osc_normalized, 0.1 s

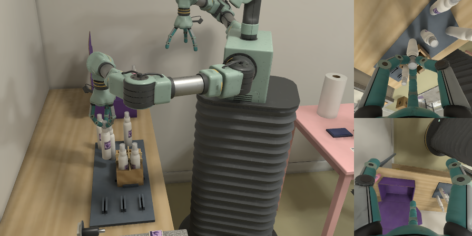R 342 -342 369, 0 0 -100, 0 100 0, 142, tips 0 -82 147, 71 41 147, -71 41 147. L 529 258 223, 0 0 -100, 12 -99 0, 15, tips 0 15 146, 14 -8 146, -13 -8 147. Base. Camera 32 1379 905, 16 -86 -48, -98 -20 3

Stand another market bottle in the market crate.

[0.000, 0.000, 0.000, 0.000, 0.000, 0.000, -1.00, 0.000, 0.000, 0.000, 0.000, 0.000, 0.000, 0.000, 0.000, 0.000, -0.076, -0.016, 0.112, 0.000, 0.000, 0.000, 1.00, 0.000, -0.006, 0.000, -0.012, 0.006, -0.006, 0.013, 0.006, -0.006, 0.000, 0.000, 0.000]
